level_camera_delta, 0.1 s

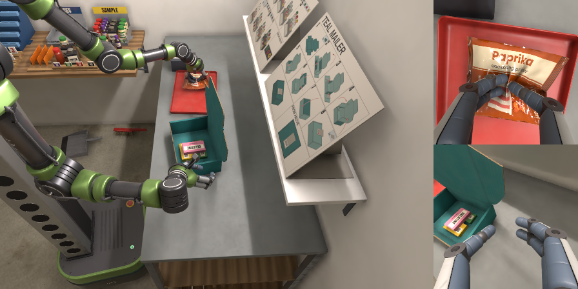R -24 810 549, 55 64 53, 69 0 -72, 34, tips 0 -26 146, 12 25 146, -12 25 147. L -93 958 1254, 0 97 25, 100 0 3, 4, tips 0 13 140, 12 -5 144, -12 -12 142. Base. Camera 1806, 2 77 64, 100 -2 0

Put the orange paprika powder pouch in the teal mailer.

R500500500500500500501t500499500i500499499m500499499 L500502499500500500496t500484494i500519491m500511497 B500500500
